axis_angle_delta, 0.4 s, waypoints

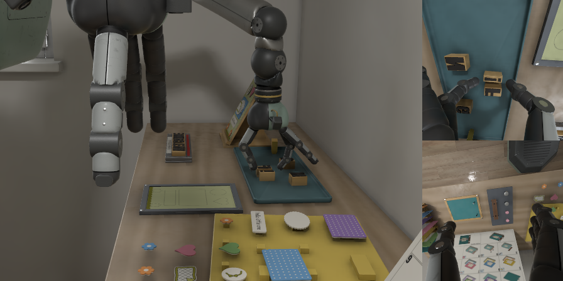R 366 -482 291, 0 0 -100, 0 100 0, 126, tips 0 -75 145, 23 74 147, 0 74 147, -23 74 147. L 578 205 45, 3 1 -100, -100 -3 -3, 45, tips 0 32 145, 23 -103 129, 0 -31 146, -23 -102 129. Base. Camera 434 -887 398, 1 96 -26, 100 -1 1

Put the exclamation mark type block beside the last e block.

right position: 0.0 0.0 0.0; rotation: -0.63 -0.78 -0.06 0.1
left position: 0.0 0.0 -1.3; rotation: -0.59 -0.80 0.01 0.1; gripper: 3.3; thumb: 0.0 -0.5 0.0; index: 0.0 0.0 0.0; middle: 0.0 0.7 0.0; ring: 0.0 0.0 0.0
base: 0.0 0.0 0.0
